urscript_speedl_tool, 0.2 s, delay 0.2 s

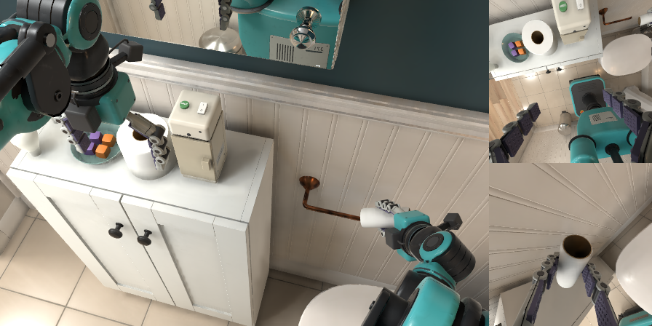R 278 887 450, -11 74 66, 12 67 -73, 42. L -202 550 389, 0 100 0, 96 0 -27, 116. Camera 1663, -3 83 56, 100 3 0

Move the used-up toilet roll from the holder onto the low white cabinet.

speedl(in_tool([-0.167, -0.126, -0.103, -0.05, 0.29, -0.55]), a=5) # right
rq_move(165) # right
speedl(in_tool([0.000, -0.002, 0.000, 0.00, 0.00, 0.00]), a=5) # left
rq_move(0) # left
